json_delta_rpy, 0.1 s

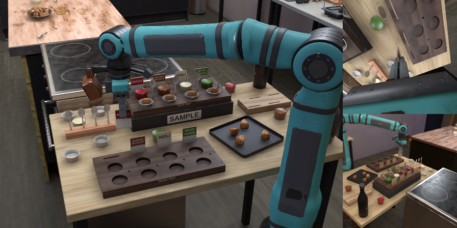R 464 325 963, -3 0 -100, -95 31 2, 3. Camera -599 651 1587, 79 -36 -50, -42 -91 0

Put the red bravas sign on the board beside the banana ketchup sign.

{"arm": {"position": {"x": -7.8, "y": 14.1, "z": -9.1}, "rotation": {"roll": 0.1, "pitch": -0.2, "yaw": 3.0}, "grip": 0.04}}
